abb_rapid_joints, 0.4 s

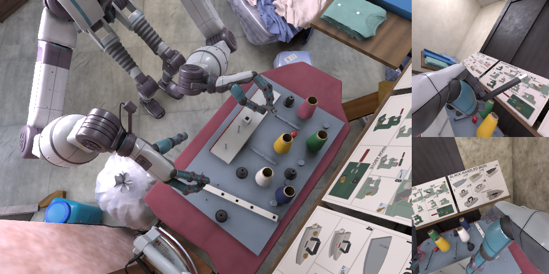R joints 76 56 -12 116 62 -74 74, 779 -312 1026, 30 66 -69, 91 -41 0, 119, tips 21 -14 152, 30 130 154, 6 130 154. L joints 76 3 -48 109 -52 -100 114, 818 -30 971, 94 -6 -34, -17 -94 -31, 6, tips 21 -44 153, 33 -70 155, 8 -70 154. Torso joints 276. Base. Camera 978 -395 1736, -28 20 -94, 74 67 -8
T_ROB_R: MoveAbsJ [75.7,56.2,-12.1,115.8,62.2,-73.6,74.0], vmax, fine, tool0;
T_ROB_R: g_MoveTo 119.0;
T_ROB_R: Set_thumb [21.3,-13.6,151.9];
T_ROB_R: Set_index [29.9,129.6,153.6];
T_ROB_R: Set_middle [5.8,130.3,154.5];
T_ROB_L: MoveAbsJ [76.5,2.6,-48.1,109.2,-51.7,-100.0,114.1], vmax, fine, tool0;
T_ROB_L: g_MoveTo 6.0;
T_ROB_L: Set_thumb [20.8,-43.6,153.2];
T_ROB_L: Set_index [33.2,-69.9,154.8];
T_ROB_L: Set_middle [8.3,-70.1,154.0];
Set_torso [276.2];
Set_base [0.0,0.0,0.0];

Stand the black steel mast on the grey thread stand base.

T_ROB_R: MoveAbsJ [75.6,56.2,-12.2,115.8,62.1,-73.5,74.0], vmax, fine, tool0;
T_ROB_R: Set_thumb [21.2,-13.5,151.9];
T_ROB_R: Set_index [30.0,129.5,153.6];
T_ROB_R: Set_middle [5.7,130.2,154.5];
T_ROB_L: MoveAbsJ [75.8,-1.6,-51.6,103.7,-64.0,-106.2,130.2], vmax, fine, tool0;
T_ROB_L: g_MoveTo 0.0;
T_ROB_L: Set_thumb [24.4,-71.5,142.5];
T_ROB_L: Set_index [30.9,-56.9,149.7];
T_ROB_L: Set_middle [7.7,-58.4,148.3];
Set_base [0.0,-0.1,0.0];
